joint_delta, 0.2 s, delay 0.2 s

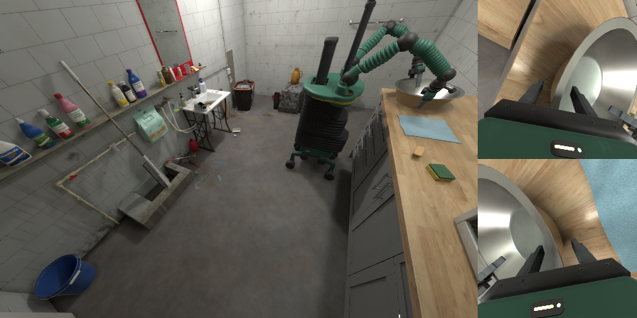R joints 11 36 9 92 32 51 -11, 570 -106 979, 12 48 -87, -19 -85 -50, 65. L joints 49 41 47 99 1 38 3, 573 198 978, 28 -43 -86, 21 -84 50, 65. Torso joints 637. Base. Camera -41 -1683 1648, -38 59 -71, 88 46 -9

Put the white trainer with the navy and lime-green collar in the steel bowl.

R532434484474478600516500 L578429539488535597471500 B500500500
